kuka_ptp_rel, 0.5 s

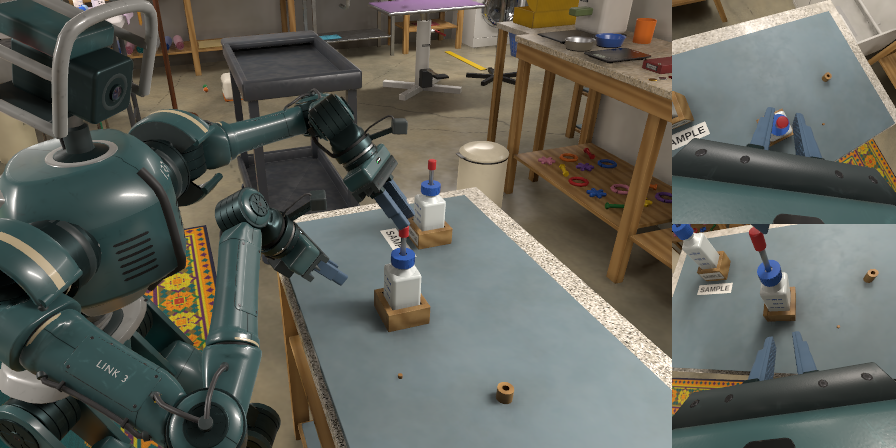R joints 68 12 -66 124 -136 94 52, 391 81 168, 51 45 -73, 67 -74 0, 25. L joints 91 52 -70 122 -112 90 60, 491 181 230, 61 -7 -79, -11 -99 0, 27. Torso joints 317. Base. Camera 601 -647 703, -23 83 -50, 97 25 -3

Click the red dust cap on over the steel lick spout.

L: PTP_REL {A1 -0.78, A2 0.30, A3 -0.14, A4 0.51, A5 -0.71, A6 -0.61, A7 0.32}
L: GRIP(0.4)
